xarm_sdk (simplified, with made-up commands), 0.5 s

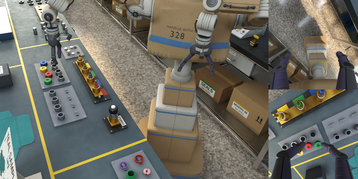R 229 -655 136, 0 0 -100, 99 12 0, 43, tips 0 -30 146, 0 30 147. L 282 32 193, 0 0 -100, 0 -100 0, 126, tips 0 75 146, 0 -74 147. Base. Camera 1257 -131 828, -77 -9 -63, -15 99 4
right.set_servo_cartesian([229.3, -655.0, 136.5, 179.9, 0.1, 96.8])
right.set_gripper_position(292)
right.move_thumb(0.0, -30.3, 146.3)
right.move_index(0.0, 29.7, 146.5)
left.set_servo_cartesian([282.3, 31.6, 192.5, -179.9, 0.1, 0.0])
left.set_gripper_position(850)
left.move_thumb(0.0, 74.6, 146.0)
left.move_index(0.0, -74.1, 146.5)
base.move(0.0, 0.0, 0.0)

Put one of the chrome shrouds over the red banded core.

right.set_servo_cartesian([228.7, -656.0, 89.5, 179.9, 0.0, 96.8])
right.set_gripper_position(297)
right.move_index(0.0, 29.8, 146.5)
left.set_servo_cartesian([282.2, 31.5, 192.5, -179.9, 0.2, 0.0])
base.move(-0.1, -0.1, 0.0)
